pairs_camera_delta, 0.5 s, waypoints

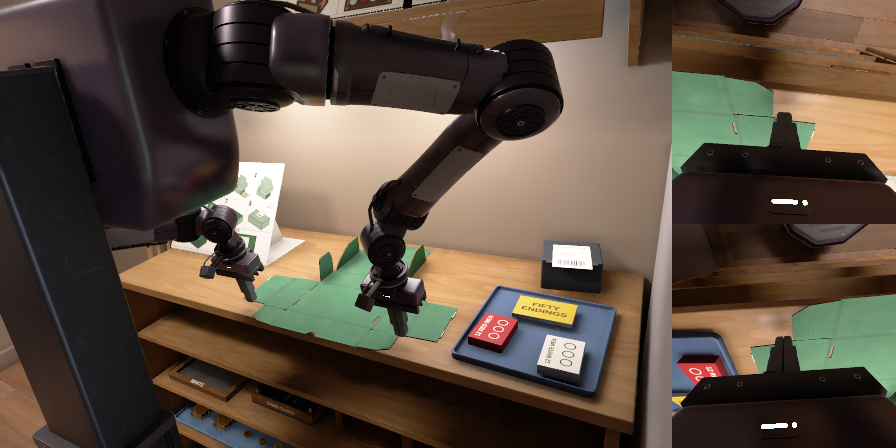R 127 206 925, 22 83 51, -85 -9 52, 0. L -204 172 1124, 23 82 52, -85 -9 52, 0. Base. Camera 1368, -12 -93 -35

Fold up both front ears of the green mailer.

R: position x=-1 y=+4 z=-4 rotation rx=-0.5 ry=+0.0 rz=+0.3 grip=+5 | L: position x=-2 y=+5 z=-2 rotation rx=-0.8 ry=-0.1 rz=+0.4 grip=+1 | base forward=+0 left=+0 turn_left=+0.0
